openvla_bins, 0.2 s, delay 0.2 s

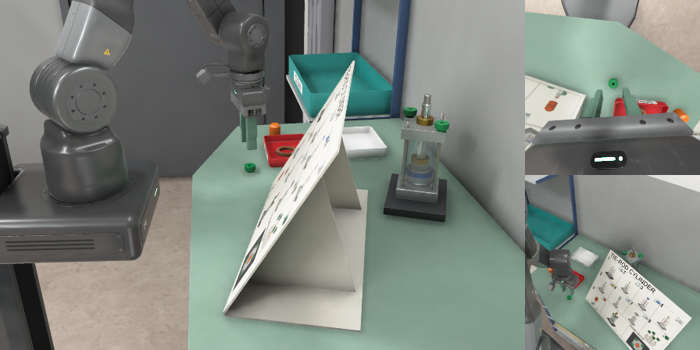R -29 -74 1200, 2 90 43, -28 -41 87, 36. Base. Camera 531, -2 -90 -44

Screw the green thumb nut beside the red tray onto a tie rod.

128 128 128 128 128 128 83 128 128 128
